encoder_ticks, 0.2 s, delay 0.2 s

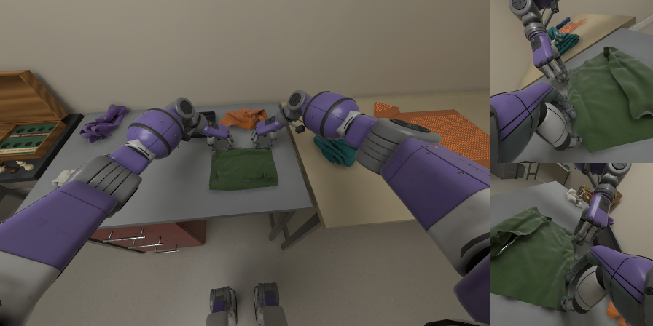R joints 85 25 -77 47 108 -59 -74, 588 -123 826, 0 0 -100, 17 98 0, 28, tips 15 26 125, 23 68 126, 6 69 125, -10 40 66. L joints 74 14 -47 49 76 -68 -65, 584 53 826, 0 0 -100, -18 98 0, 28, tips 15 -25 125, 23 -68 125, 6 -69 125, -10 -40 66. Torso joints 466. Base. Head -5 55. Camera 142 -6 1343, 57 -5 -82, -9 -100 0
3015,2338,1176,2580,3280,1373,1206,28,15,26,125,23,68,126,6,69,125,-10,40,66,2890,2210,1514,2608,2917,1270,1306,28,15,-25,125,23,-68,125,6,-69,125,-10,-40,66,466,0,0,2048,1992,2673

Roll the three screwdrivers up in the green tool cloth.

3000,2325,1182,2557,3279,1379,1186,28,15,26,125,23,68,126,6,69,125,-10,40,65,2881,2201,1515,2586,2917,1283,1285,29,15,-25,124,23,-68,125,6,-69,125,-10,-40,66,466,0,0,2048,1992,2673
